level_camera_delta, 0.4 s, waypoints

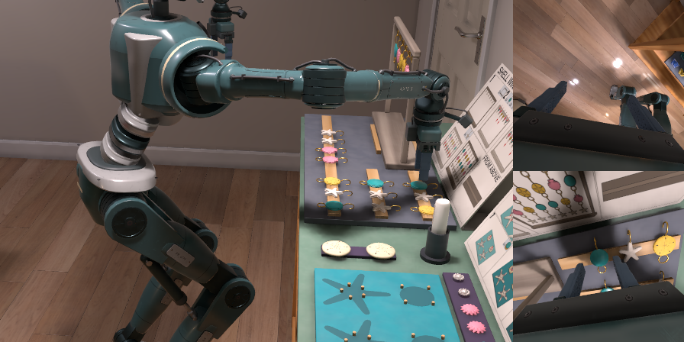R 404 653 1469, 2 100 3, -5 3 -100, 52. L -103 592 2212, 0 100 0, 42 0 -91, 110. Base. Camera 722, 1 41 91, 100 -2 0

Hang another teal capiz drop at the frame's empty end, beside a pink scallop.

R499533499500500500500 L500500500 B500500500
